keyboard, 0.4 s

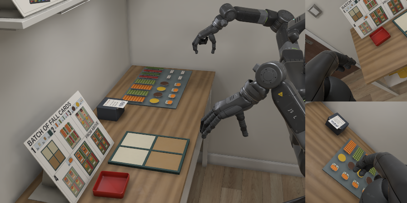R 251 602 1679, 0 100 0, -99 0 16, 67, tips 15 6 124, 24 88 125, 6 88 125, -10 40 66, -21 39 60. L 197 557 850, 0 100 0, 99 0 -16, 96, tips 15 12 123, 21 -106 124, 4 -106 125, -13 -107 122, -28 -104 102. Base. Camera 1725, -1 47 88, 100 3 0

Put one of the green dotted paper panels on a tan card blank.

R> d12 f8 w31 k1 l1
